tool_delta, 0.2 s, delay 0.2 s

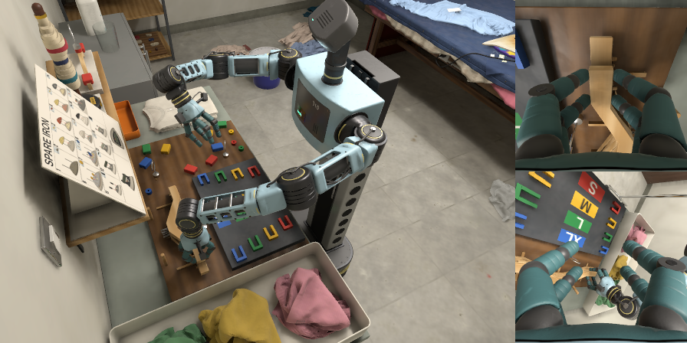R -148 765 823, 52 79 -33, 66 -61 -43, 51, tips 19 -34 131, 19 33 131, -19 33 131, -19 -33 131. L -175 1006 539, 0 100 0, -91 0 -42, 25, tips 19 21 131, 19 -21 131, -19 -21 132, -19 21 131. Base. Camera 1091, 1 75 66, 100 -2 0

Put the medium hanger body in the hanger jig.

R500499509500500500501t500500500i500501500m500501500r500499500 L500500495500500500481t500476488i500538479m500538479r500463480 B500500500
